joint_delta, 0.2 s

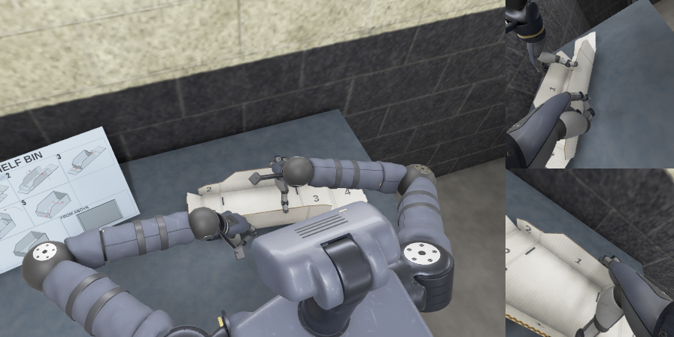R joints 62 39 -70 119 40 -97 80, 493 -126 76, -10 2 -99, 98 -17 -10, 96, tips 15 -37 105, 21 130 107, 4 131 108, -12 131 104, -31 125 83. L joints 89 41 -104 130 65 -54 33, 374 50 67, -6 12 -99, -45 88 14, 0, tips 33 -78 95, 29 -110 122, 5 -41 64, -10 -37 59, -22 -37 55. Torso joints 642. Camera -96 170 1069, 56 -20 -80, -34 -94 0

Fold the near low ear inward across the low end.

R492502489499481507504500t500504504i500495503m500500500r500500500l500501500 L518571484472616555275500t500500500i500500500m500501500r500500500l500500500
